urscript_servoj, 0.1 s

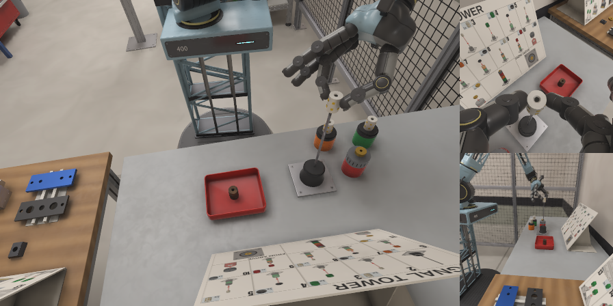R joints -27 27 33 115 -65 78 -134, 550 316 312, 54 -54 -64, -66 -74 7, 20, tips 0 -23 175, 30 101 174, 0 20 178, -30 95 176. Torso joints 486. Camera 941 136 664, -60 -8 -80, 1 100 -10
servoj([-0.4704, 0.4730, 0.5772, 2.0028, -1.1320, 1.3544, -2.3467])
rq_move(222)
set_thumb([0.000, -0.023, 0.175])
set_index([0.030, 0.101, 0.174])
set_middle([0.000, 0.020, 0.178])
set_ring([-0.030, 0.095, 0.176])
set_torso([0.486])

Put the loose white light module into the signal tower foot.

servoj([-0.4767, 0.4907, 0.5706, 2.0082, -1.1442, 1.3467, -2.3255])
rq_move(246)
set_thumb([0.000, -0.013, 0.172])
set_middle([0.000, 0.006, 0.173])
